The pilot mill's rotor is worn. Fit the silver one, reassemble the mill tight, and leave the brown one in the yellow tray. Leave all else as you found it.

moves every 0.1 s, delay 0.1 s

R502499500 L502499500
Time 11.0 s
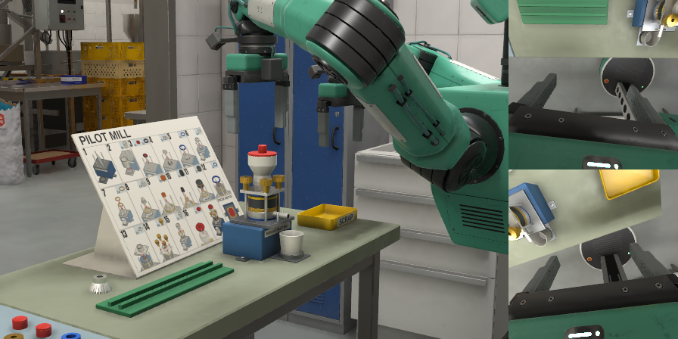C510 R546551647500600499569501572110e604512719 L499534568500600501569499572110e531496482

R508497507
R518494518
R528492528
R535490534
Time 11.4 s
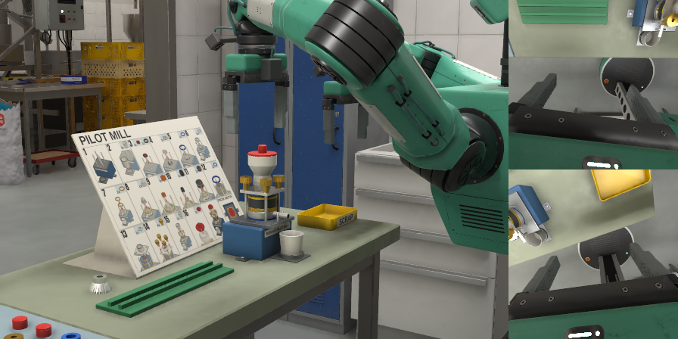C510 R552550654500600499569501572110e611512725 L499535568500600501569499572110e531496482

R537489537e543498525
R537489537e550488521
R537489537e552490519
R537489537e550500518
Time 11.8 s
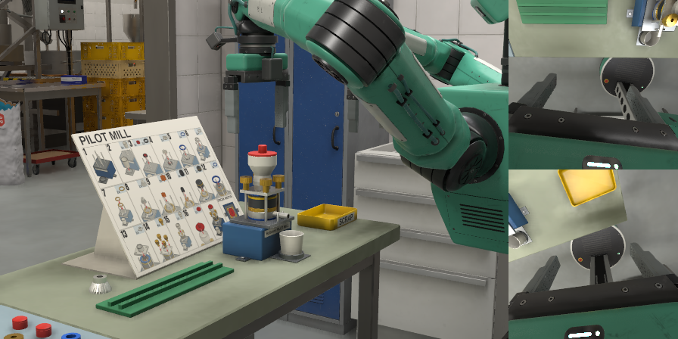C510 R566546668499600499569501572110e627510733 L499534568500600501569499572110e531496482

R537489537e549503515
R537489537e554496510
R537489537e554497507
R537488537e552502505
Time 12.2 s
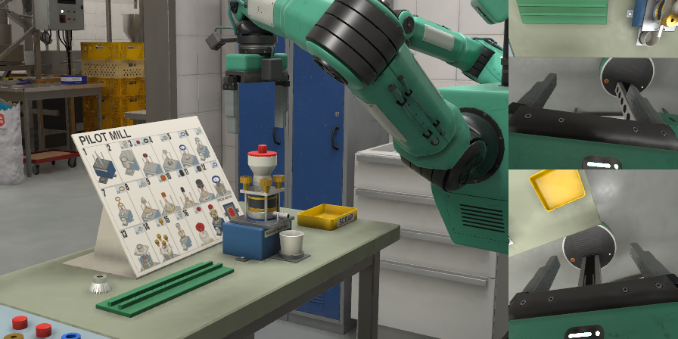C510 R582541685499600499569501572110e651509739 L499534568500600501569499572110e530496482

R537489537e553500501
R537489537e551503499
R535490535e545508498
R532491533e542503494
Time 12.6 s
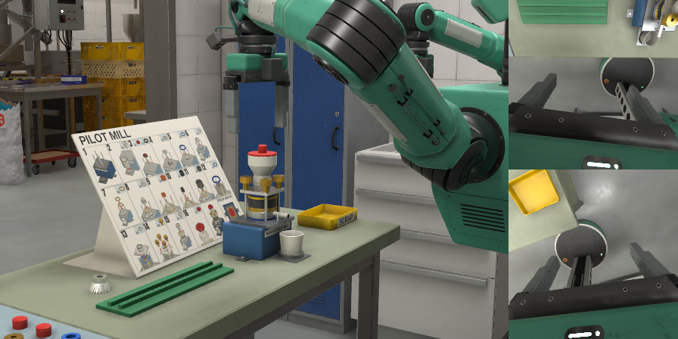C510 R598537701499600499569501572110e675510741 L500534568500600501569499572110e530496482

R526492528e533502494
R521493520e521504496
R512496511
R505498504
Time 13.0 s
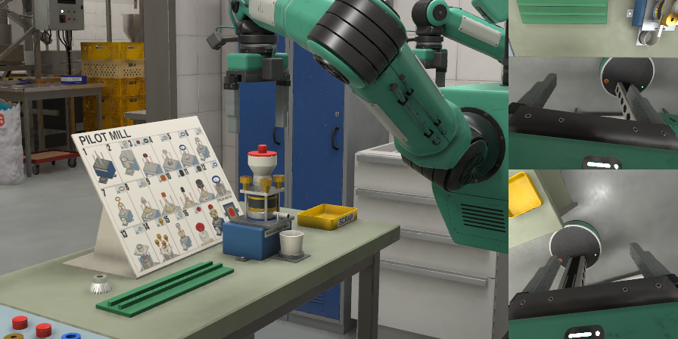C510 R608534712499600499569501572110e690512738 L500534568500600501569499572110e530496482

hold
hold
hold
hold
hold
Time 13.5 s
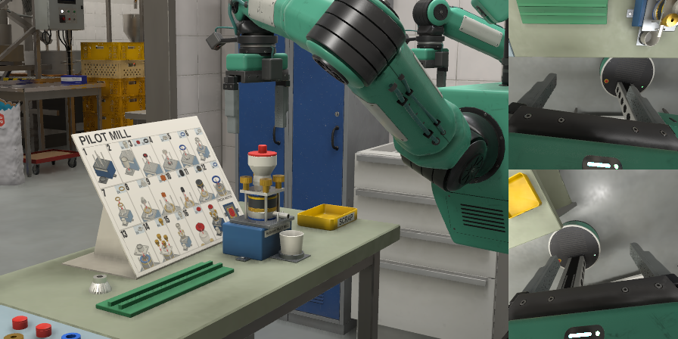C510 R608534712499600500569501572110e691513738 L500534568500600501569499572110e530496482

R501499499
hold
R502499499
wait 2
R501499500
hold
L501500499501500500500
L502500499502499499500
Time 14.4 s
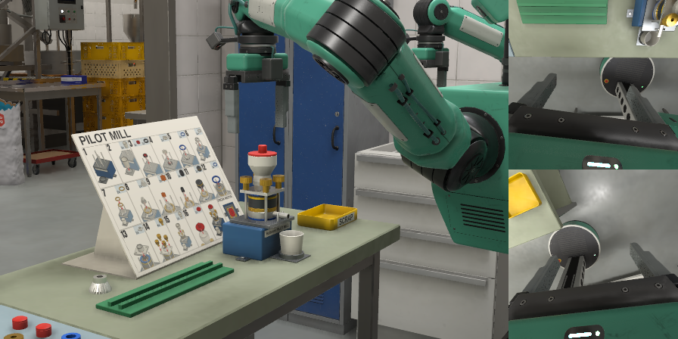C510 R609533712499600500569501572110e691513738 L500534568500600501569499572110e530496482

L502500499503499499500
L502501499504499499500
L503501499505499498500
L503501499506499497500
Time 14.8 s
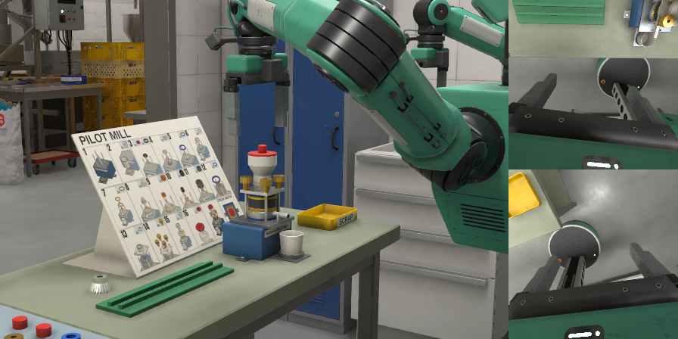C510 R609533712499600500569501572110e691513738 L500535568502600505568495573110e530499480

L503502501507499497500
L504502502507499497500e495521493
L505502503508499496500e493524494
L505502504508500496500e492525495
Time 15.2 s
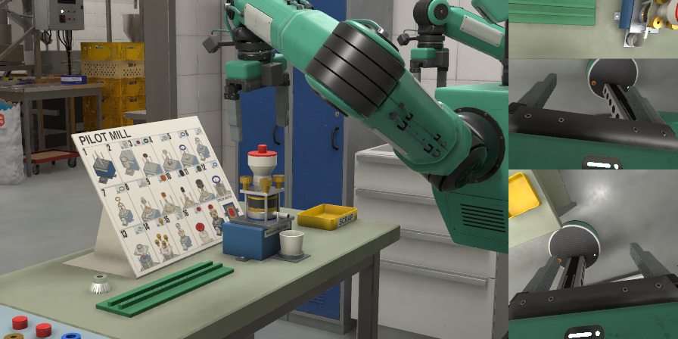C510 R609533712499600500569501572110e691513738 L501536569506599515567485573110e529507477

L506501506509500496500e491526496
L507501508509501495500e489527498
L508500510509502495500e487528500
L509500512509502495500e485529503
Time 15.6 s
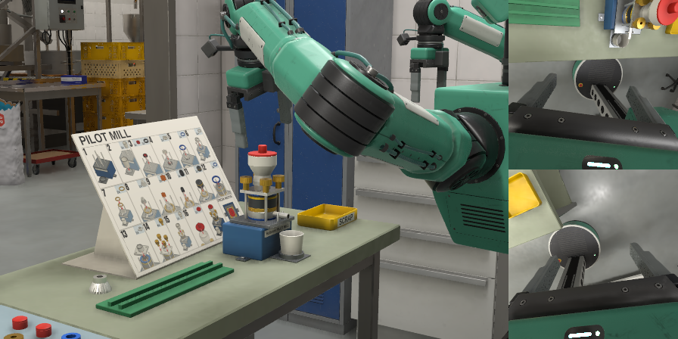C510 R608533712499600500569501572110e691513738 L503537571513595528565471570110e526518475

L510498515509503495500e483528505
L511496517509504495500e481527508
L512495518509505495500e479524513
L514494519508506496500e477523515
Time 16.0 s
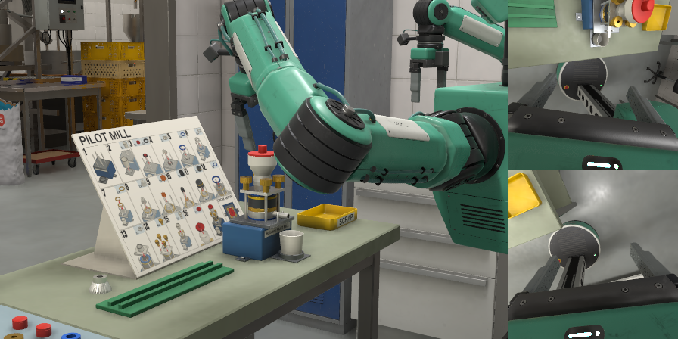C510 R608533712499600500569501572110e691513738 L507536578522589540566456562110e519530477

L515492520507507496500e476519519
L517490521506508496500
L519489521506508497500
Re498500500 L520487521505508498500e477505524
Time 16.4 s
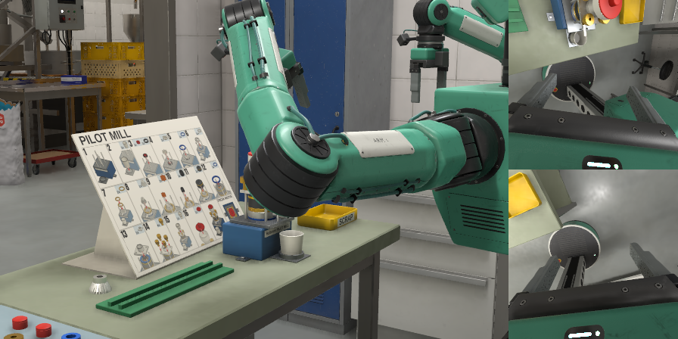C510 R608533712499600500569500572110e691513738 L513533587532583546568446549110e509539485

L518488521504509499500e477501527
Re499499500 L515490524503512502500e475495531
L507497526501514505500e477491532
L498503527500516507500e479488531
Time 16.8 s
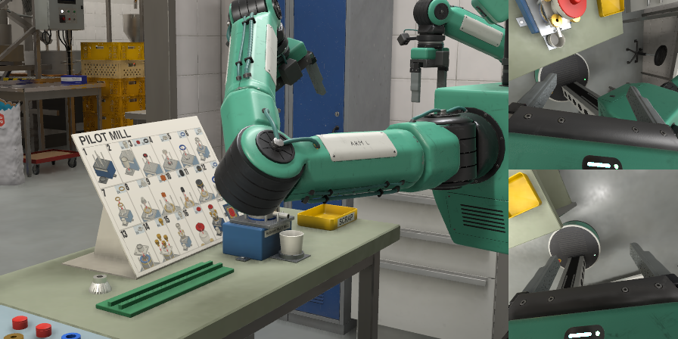C510 R609533712499600500569500572110e691513738 L520529596539580546574444536110e499539496

L494506527499517509500e480486533
L493508526498516511500e484480531
L492508525498515512500e488477528
L492506523497514512500e491473528
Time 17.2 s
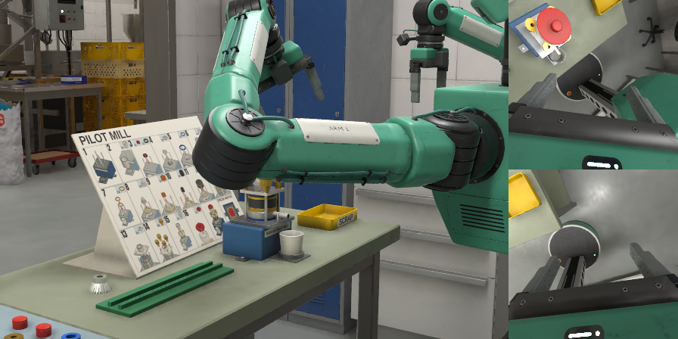C510 R608533712500600500569500572110e691513738 L517532609538586535588455517110e491532510

L492506520496514512500e493473527
L492505517495512512500e496472525
L491505515495511512500e498473523
L490503512495510511500e501472520
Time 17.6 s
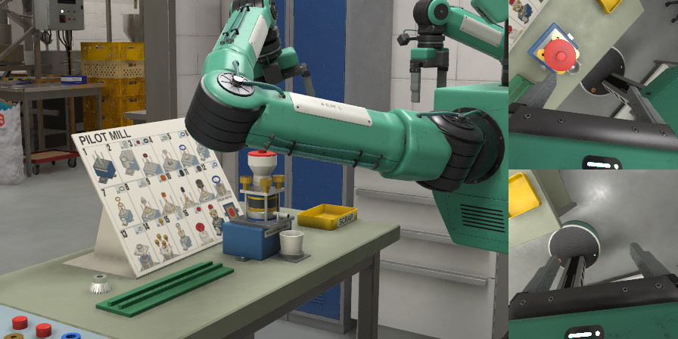C510 R609533712499600500569500572110e691513738 L513534618528594522596472500110e488521521

L489502509494509511500e503472517
L489501507494507510500e504474515
L490500505495506509500e505476513
L490499504495505508500e506478510
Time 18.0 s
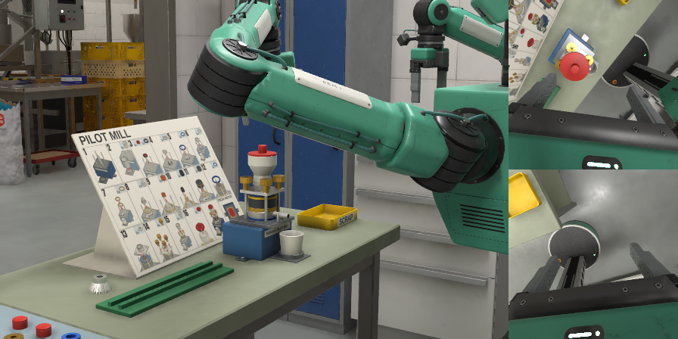C510 R609533712499600500569500572110e691513738 L508536623515598510598487488110e489509529

L491499502496505507500e506481509
L492498501496504506500e505485507
L493498500497502505500e504488506
L495498499498502504500e503491505
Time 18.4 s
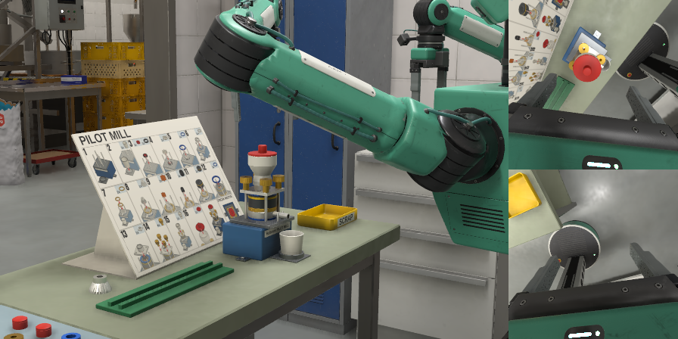C510 R609533712499600500569501572110e691513738 L504536624505600503598496481110e491500532

L497498499499502503500e502494503
L499499499
hold
hold
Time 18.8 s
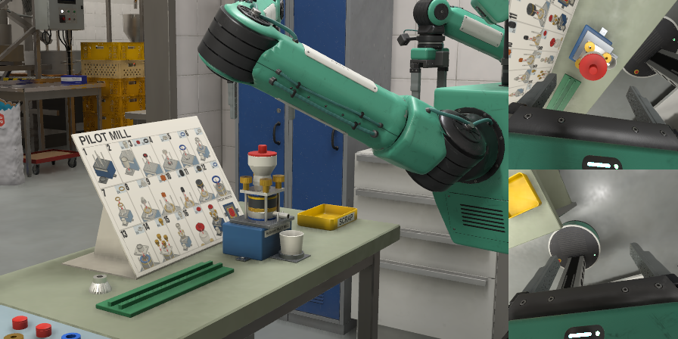C510 R609533712499600500569501572110e691513738 L502535624500600500598500479110e492498533

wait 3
L502499498
hold
L501498499
hold
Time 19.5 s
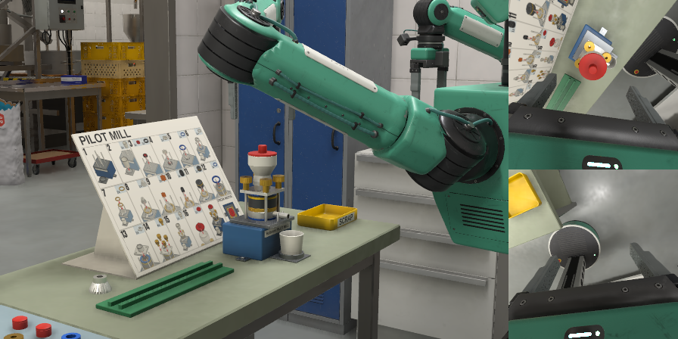C510 R609533712499600500569501572110e691513738 L503535624500600500598500479110e492498533

hold
L501516500499500500466
L501533500
L500542500e494513500
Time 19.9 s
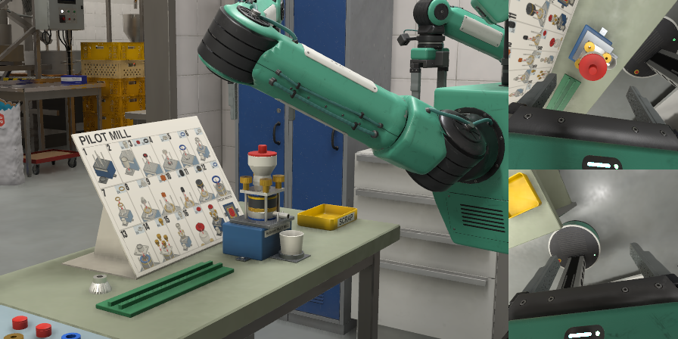C510 R609533712499600500569501572110e691513738 L503537624500600500598500479102e492499533

L500542500e494513500
L501535499e494513500
L501525499e496509501
L501513499
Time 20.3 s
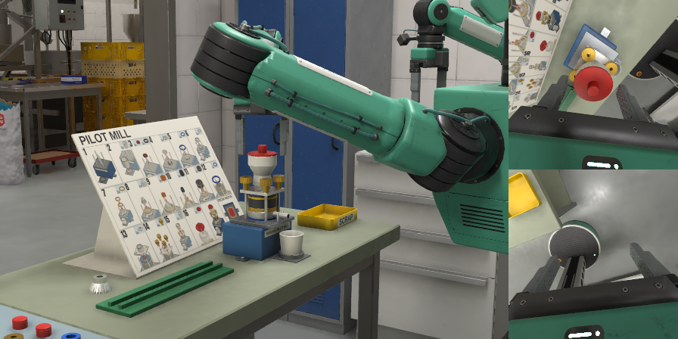C510 R609533712499600500569501572110e691513738 L502555625500600499598500479076e489504533

hold
hold
hold
hold
L501499499500500500460
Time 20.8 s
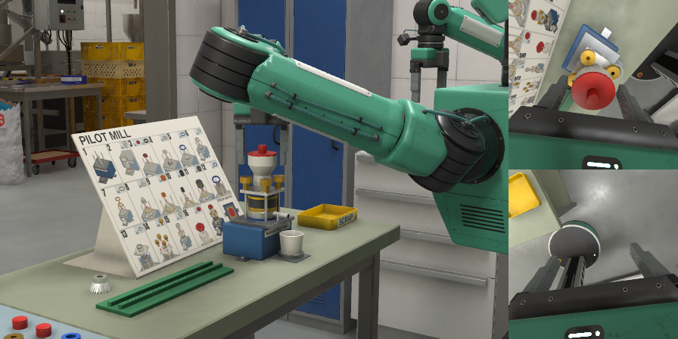C510 R609533712499600500569501572110e691513738 L502559625500600499598500479076e489506533

L501499499500500500460
L501499499500500501460
L501499499500500501490
L501496499500500500490
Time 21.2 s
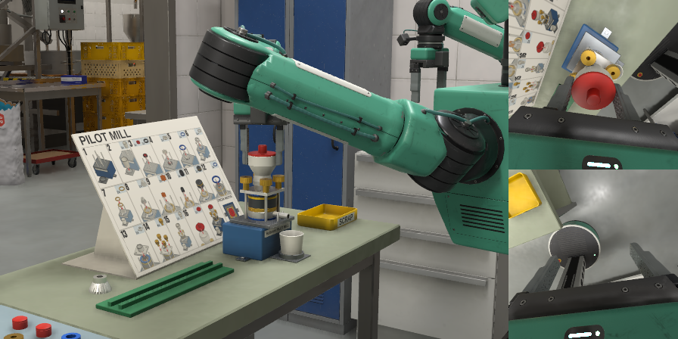C510 R608533712499600500569501572110e691513738 L502559625500600499598500479059e489505533

L501484499500500500490
L501469501500501501500
L502459508500507500500
L502462518500513500500e504481522
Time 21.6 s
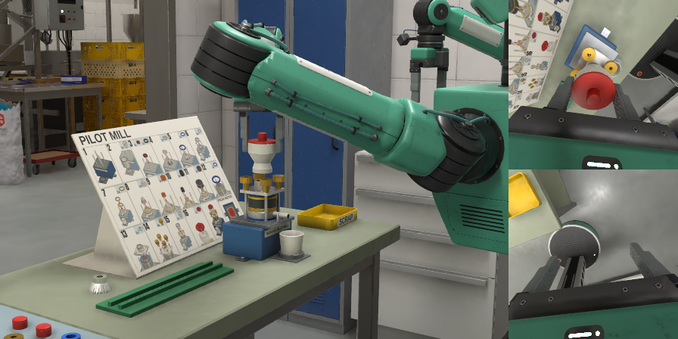C510 R609533712499600500569501572110e691513738 L502550625500600500597500478059e490504533

L503486532500518500500e500486533
L504513541500521500500e495496542
L503530543500523500500
L503535540501525500500
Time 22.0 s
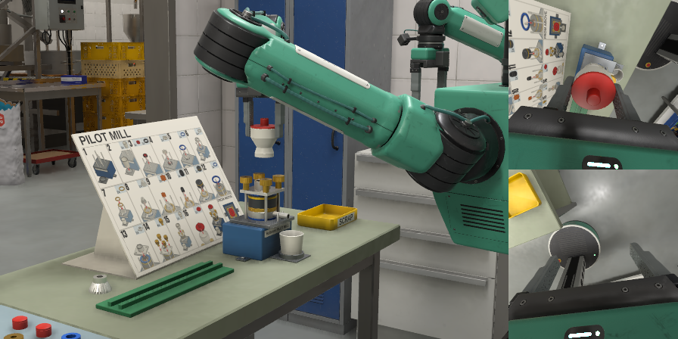C510 R609533713499600500569501572110e691513738 L504548640500600499587499451059e490498546

L504539535501526500500
L504543531501526500500e493519535
L503547526501525500500e494520530
L502549520501523500500e494523525
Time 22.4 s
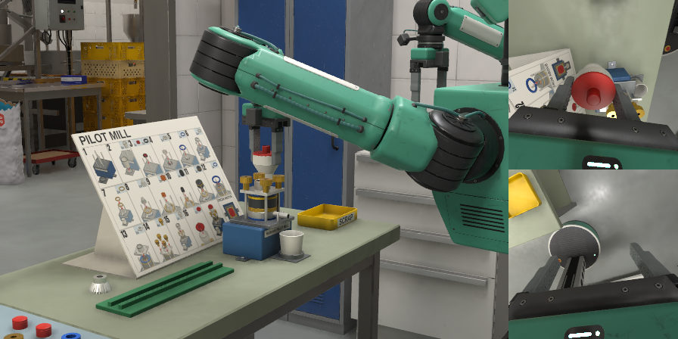C510 R609533712499600500569501572110e691513738 L505566656500600499562499422059e486505563

L501550512501520500500e494524518
L501547506501516500500
L501538502501511500500
L501527499501506500500
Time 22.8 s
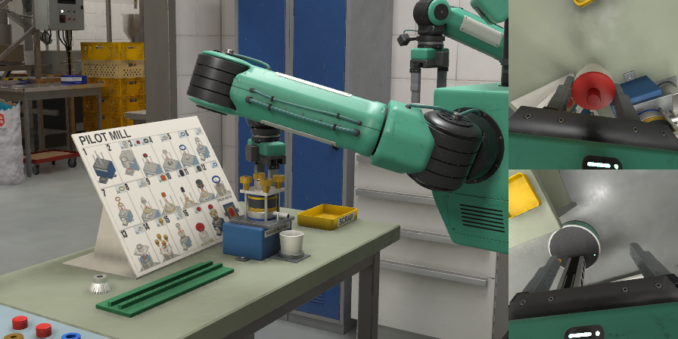C510 R609533713499600500569501572110e691513738 L505587661500600499538499408059e484514571

L501514499
L501504499500501500500
L500499499
hold
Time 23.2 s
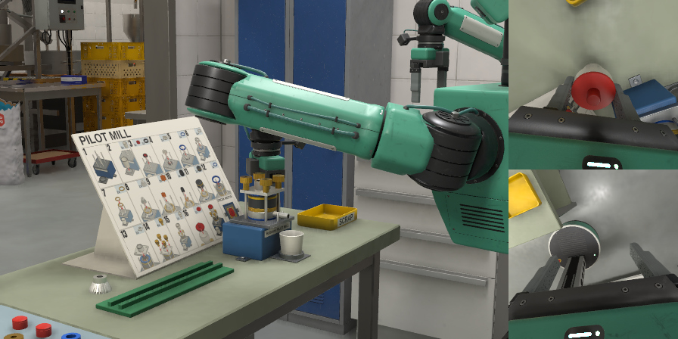C510 R609533712499600500569501572110e691513738 L505592661500600500534500406059e483519573

hold
hold
hold
L500498499
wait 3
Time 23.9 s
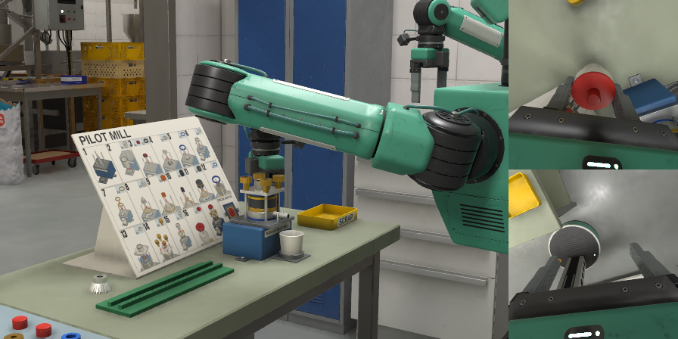C510 R609533713499600500569501572110e691513738 L505592661500600500535500406059e483519572

L500507499
L499513499
L499510499
hold
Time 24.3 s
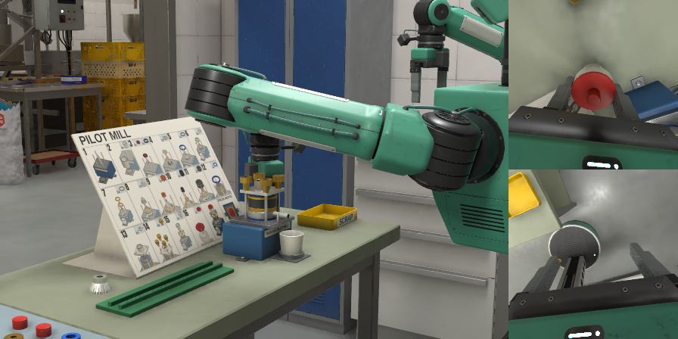C510 R609533713499600500569501572110e691513738 L504596661500600500535500406059e483520573

hold
L501501498500500500517
hold
hold
hold
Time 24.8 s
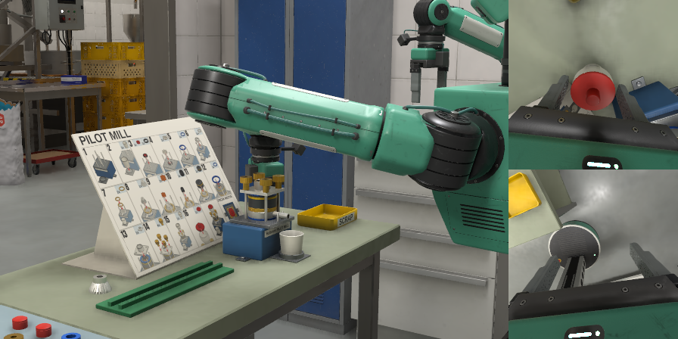C510 R609533713499600500569501572110e691513738 L505596661500600499535499406076e483521573

L500491499
L500478499e503488500
L500465499500504500500e504483497
L501456498501511500500e504483495
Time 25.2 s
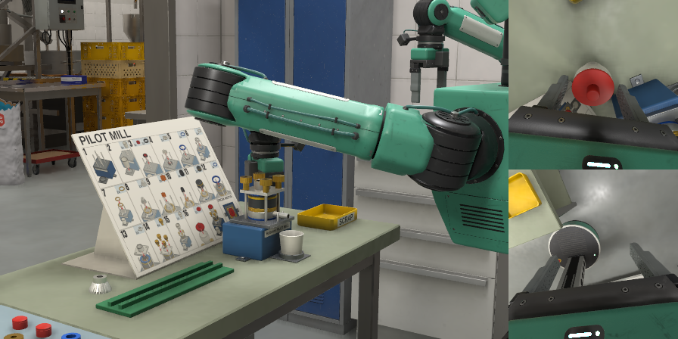C510 R609533713499600500569501572110e691513738 L504592661500600499535499406076e483518572

L500452494500523500500e503485491
L498452488500538500500e502488487
L497457481500547500500e500492481
L496464474500550500500e499496476
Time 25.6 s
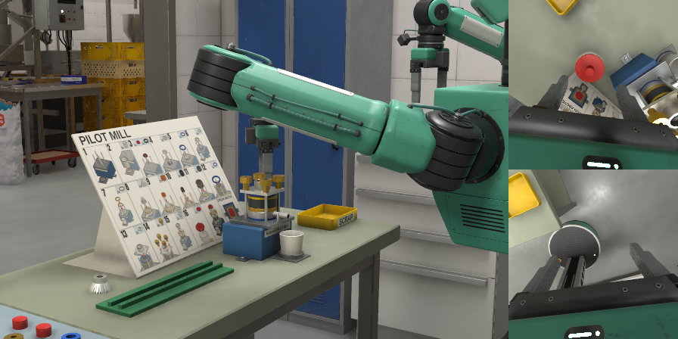C510 R609533713499600500569501572110e691513738 L504572659500600500500500400076e484511568

L496471469500551500500e498501472
L495476465500551500500e498505468
L494482462500548500500e498508466
L494490461500544500500e498512464
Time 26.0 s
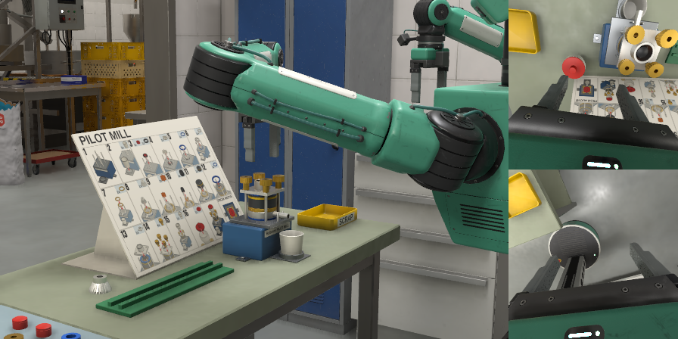C510 R609533713499600500569501572110e691513738 L502559646500600500431500428076e484511555

L496501469500535500500e499512474
L499513483500523500500
L500514494499513500500
hold
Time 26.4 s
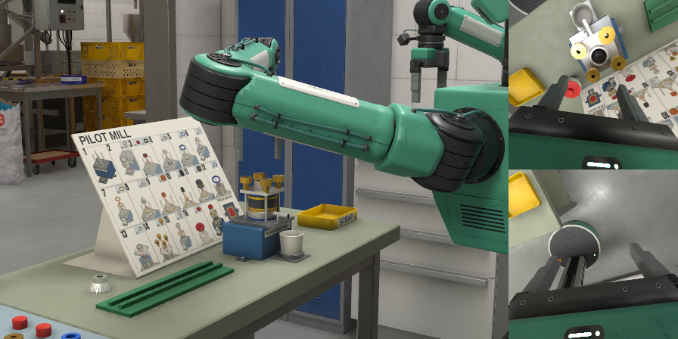C510 R609533712499600500569501572110e691513738 L500559633500600500404500472076e483516543

hold
L501499499
hold
L501500499501500500460
